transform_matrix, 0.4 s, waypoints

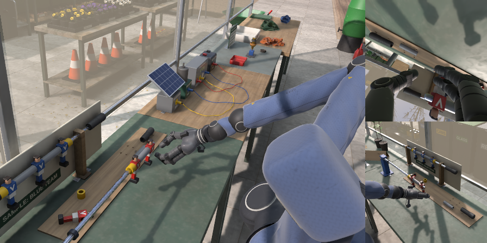R 383 -784 951, 78 -21 -59, 2 95 -32, 36, tips 0 -30 176, 15 28 178, -15 29 178. Base. Camera 308 392 1739, 0 -88 -48, -99 -6 10
matrix: -0.625 0.017 0.780 0.383 -0.242 0.946 -0.214 -0.784 -0.742 -0.322 -0.588 0.951; gripper: 0.036; thumb: 0.000 -0.030 0.176; index: 0.015 0.028 0.178; middle: -0.015 0.029 0.178
base: 0.000 0.000 0.000

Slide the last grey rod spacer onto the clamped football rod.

matrix: -0.738 -0.341 0.583 0.407 -0.516 0.841 -0.162 -0.828 -0.435 -0.421 -0.796 0.941
